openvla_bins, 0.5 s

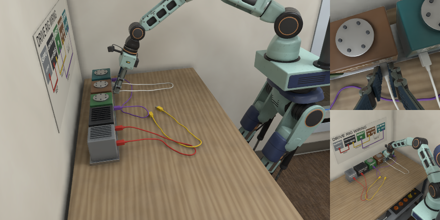R -224 -102 1351, -37 84 40, -18 -49 85, 15. Base. Camera 649, -3 -86 -51

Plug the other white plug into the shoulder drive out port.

131 127 128 129 128 126 52 128 128 128
